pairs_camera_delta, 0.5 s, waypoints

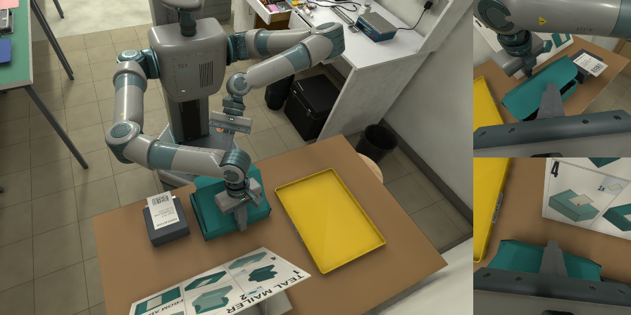R 17 216 867, 8 75 66, -86 38 -33, 0. L -45 29 864, -20 98 9, -98 -20 6, 0. Base. Camera 897, 7 -57 -82

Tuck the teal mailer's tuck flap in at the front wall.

R: position x=+0 y=+0 z=+2 rotation rx=+0.2 ry=+0.0 rz=+0.0 | L: position x=+1 y=+17 z=+19 rotation rx=+0.6 ry=-0.2 rz=-0.2 | base forward=-1 left=+0 turn_left=+0.0
